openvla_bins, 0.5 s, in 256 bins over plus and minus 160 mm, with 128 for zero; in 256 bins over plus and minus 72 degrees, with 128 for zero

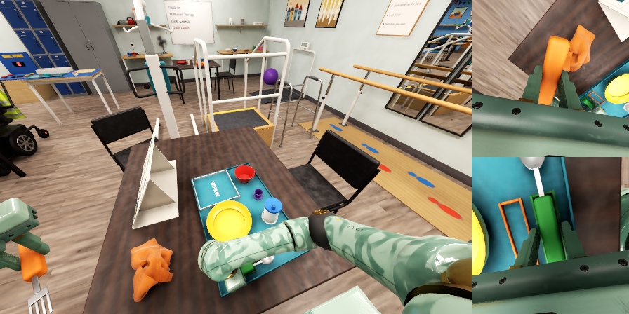R 12 393 538, 29 66 69, 39 58 -72, 35. L -413 198 315, -1 76 65, 64 -50 59, 25. Base. Head -18 40. Camera 677, 0 -77 -64

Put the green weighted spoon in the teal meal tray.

131 92 105 136 148 152 81 142 133 136 128 124 125 35 128 128 128 128 128
